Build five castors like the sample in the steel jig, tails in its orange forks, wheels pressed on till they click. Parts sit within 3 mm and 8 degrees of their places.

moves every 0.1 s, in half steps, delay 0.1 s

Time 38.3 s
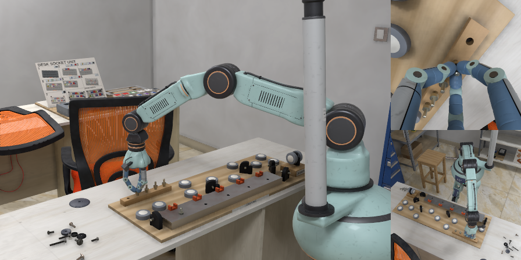C518 R453670619499600501434499575003t500492646i509505647m491505647e525567591

hold
R500492500
R500484500
R500472500
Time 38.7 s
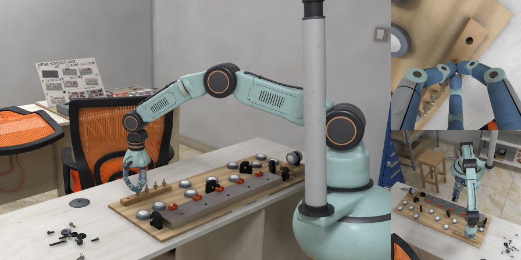C518 R453669619499600501434499575003t500492646i509505647m491505646e525566591

R502462499
R510452498
R521450493
R542456486
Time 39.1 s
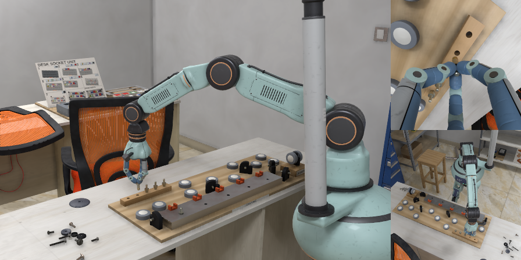C518 R454660619499600501434498575003t500492646i509505647m491505646e527560591

R565464478
R585476474
R596488469
R601494467
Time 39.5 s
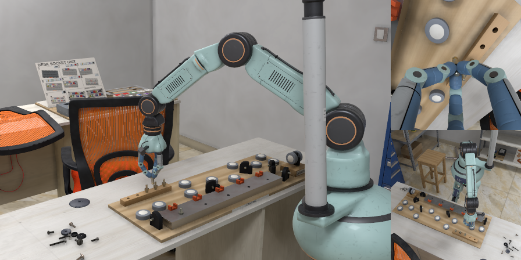C518 R470653614498600501434498575003t500492646i509505647m491505646e535542589

R605498465
R605500465
R601504467
R594512470
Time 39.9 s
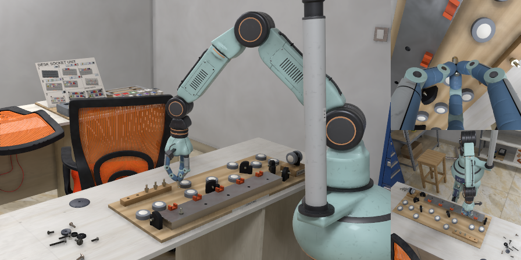C518 R493653606498600501434498575003t500492646i509505647m491505646e546527586

R586522473
R571532478
R549536483
R532530488
